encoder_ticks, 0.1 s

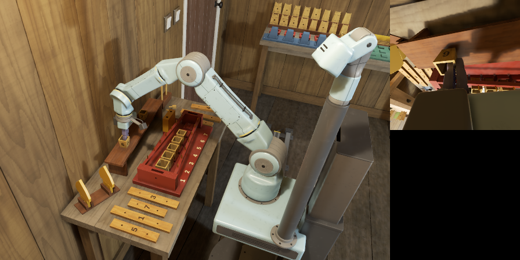R joints 5 44 8 84 -16 61 -22, 646 14 130, -1 10 -100, 11 -99 -10, 3. Torso joints 517. Base. Camera 59 870 979, 24 -75 -62, -94 -35 5
2106,2554,2135,3006,1864,2743,1795,3,517,0,0,2048

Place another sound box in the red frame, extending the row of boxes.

2119,2530,2137,3022,1862,2754,1780,0,517,0,0,2048
